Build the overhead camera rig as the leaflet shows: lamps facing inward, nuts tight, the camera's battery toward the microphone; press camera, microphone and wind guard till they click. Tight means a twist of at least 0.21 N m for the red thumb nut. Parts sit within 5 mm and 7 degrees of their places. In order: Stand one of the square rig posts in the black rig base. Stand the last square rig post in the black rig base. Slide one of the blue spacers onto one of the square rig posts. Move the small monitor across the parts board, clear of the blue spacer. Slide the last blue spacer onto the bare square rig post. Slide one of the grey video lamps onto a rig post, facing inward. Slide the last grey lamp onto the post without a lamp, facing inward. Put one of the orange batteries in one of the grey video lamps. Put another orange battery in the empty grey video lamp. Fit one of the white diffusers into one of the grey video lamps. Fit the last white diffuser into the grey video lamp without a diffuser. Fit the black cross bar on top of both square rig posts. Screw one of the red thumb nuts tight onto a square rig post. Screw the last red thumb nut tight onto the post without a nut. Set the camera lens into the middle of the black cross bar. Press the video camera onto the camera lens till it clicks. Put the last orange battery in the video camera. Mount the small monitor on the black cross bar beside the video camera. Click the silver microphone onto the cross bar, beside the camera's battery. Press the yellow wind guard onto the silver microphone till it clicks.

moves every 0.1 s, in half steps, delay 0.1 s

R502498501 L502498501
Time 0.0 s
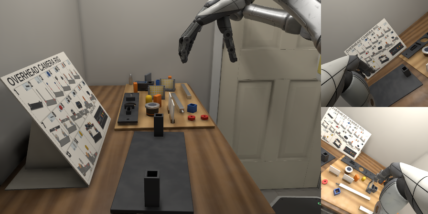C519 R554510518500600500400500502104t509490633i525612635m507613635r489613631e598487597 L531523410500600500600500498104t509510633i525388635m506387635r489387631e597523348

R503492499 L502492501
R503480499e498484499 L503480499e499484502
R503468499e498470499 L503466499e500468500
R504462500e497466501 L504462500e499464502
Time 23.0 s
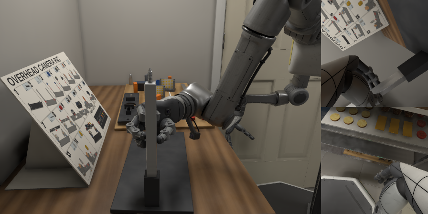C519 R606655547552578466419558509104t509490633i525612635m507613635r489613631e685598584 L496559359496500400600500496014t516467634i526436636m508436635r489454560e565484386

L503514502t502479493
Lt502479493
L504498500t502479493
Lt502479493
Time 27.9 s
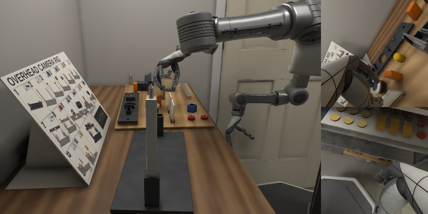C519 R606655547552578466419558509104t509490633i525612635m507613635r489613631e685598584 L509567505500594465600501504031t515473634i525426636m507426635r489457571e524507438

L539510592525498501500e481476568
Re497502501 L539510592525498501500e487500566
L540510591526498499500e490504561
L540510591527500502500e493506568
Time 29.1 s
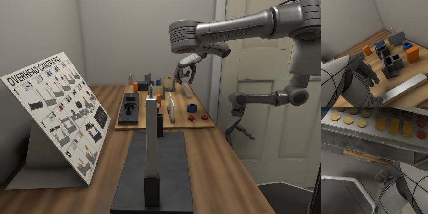C519 R606655548552578466419558509104t509490633i525612635m507613635r489613631e685598584 L532575562499599515600500507031t515473634i525426636m507426635r489457571e522517477

hold
hold
hold
hold
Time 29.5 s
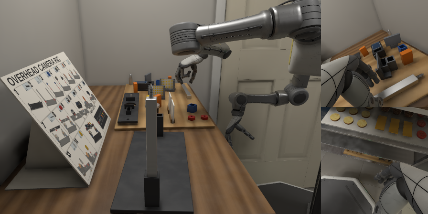C519 R606655548552578466419558509104t509490633i525612635m507613635r489613631e685598584 L532575564499599517600500507031t515473634i525426636m507426635r489457571e522517477

hold
L501500498
hold
hold
L501498498
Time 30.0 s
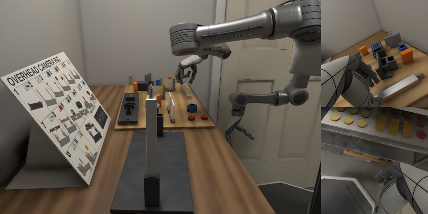C519 R606655548552578466419558509104t509490633i525612635m507613635r489613631e685598584 L532576564499599517600500507031t515473634i525426636m507426635r489457571e522518477

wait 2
Le506532494
L503498499e513566489
Le519582491
L503500499502500501500e525584494
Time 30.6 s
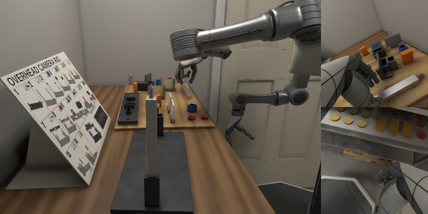C519 R606655548552578466419558509104t509490633i525612635m507613635r489613631e685598584 L532575564499599517600500507031t515473634i525426636m507426635r489457571e525529476

Le530584497
Le525562501
hold
hold
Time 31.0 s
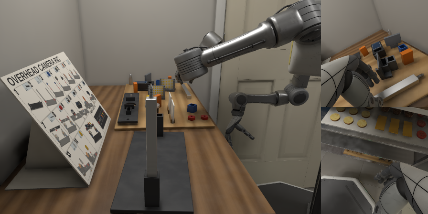C519 R606655548552578466419558509104t509490633i525612635m507613635r489613631e685598584 L532576564499598517600500507031t515473634i525426636m507426635r489457571e529541475

hold
L501516498e498494499
L501532498500498500500e495488497
L499538497e498496496
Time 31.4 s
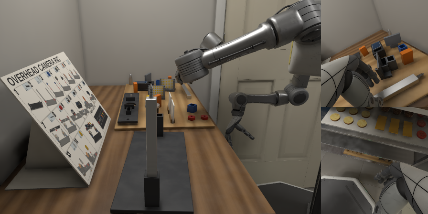C519 R606655548552578466419558509104t509490633i525612635m507613635r489613631e685598584 L532578564498598517600500507031t515473634i525426636m507426635r489457571e529540475

L499536497
L501528498
L501520498
L501510498
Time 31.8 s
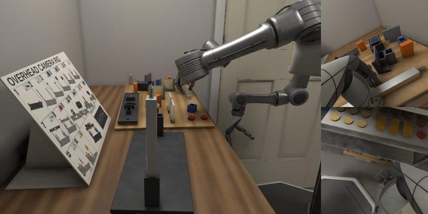C519 R606655548552578466419558509104t509490633i525612635m507613635r489613631e685598584 L532585564498598517600500508031t515473634i525426636m507426635r489457571e529542474

hold
hold
Lt500497500i500504500m500504500
Lt501496500i500506500m500505500
Lt501496500i500506500m500505500
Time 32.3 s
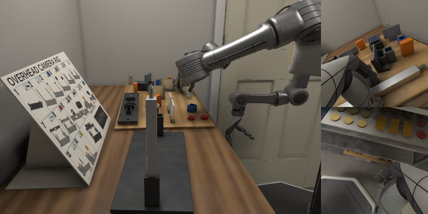C519 R606655548552578466419558509104t509490633i525612635m507613635r489613631e685598584 L532586564498598517600500508028t515472634i525428636m507428635r489457571e530542473

Lt501496500i500506500m500505500
Li500506500m500505500
Lt500497501i500506500m500505500
Lt500501500i500501499m500503500
